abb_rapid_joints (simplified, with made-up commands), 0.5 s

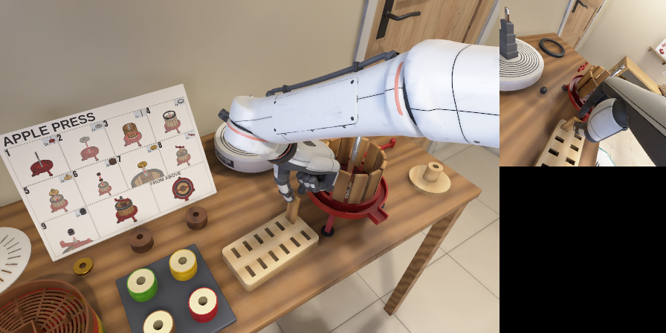R joints -33 27 99 -63 78 95, 604 188 129, -1 0 -100, 45 -89 0, 5, tips 21 48 177, 22 85 178, 9 62 105, -14 57 94, -30 55 84. Torso joints 488. Base. Camera 95 372 711, 72 -11 -69, -15 -99 0
MoveAbsJ [-32.5,26.7,98.7,-62.9,77.5,94.8], v10, fine, tool0;
g_MoveTo 4.8;
Set_thumb [21.4,47.6,176.9];
Set_index [22.2,85.1,178.3];
Set_middle [8.8,62.3,105.2];
Set_ring [-14.1,57.2,93.8];
Set_little [-30.3,55.4,84.2];
Set_torso [488.2];
Set_base [0.0,0.0,0.0];

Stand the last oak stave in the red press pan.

MoveAbsJ [-32.5,27.9,99.2,-62.9,75.8,96.8], v30, fine, tool0;
Set_thumb [21.5,47.7,176.9];
Set_index [22.0,85.7,178.3];
Set_middle [8.8,62.4,105.3];
Set_ring [-14.2,57.3,93.8];
Set_little [-29.9,55.3,84.3];
Set_base [0.0,-0.1,0.0];
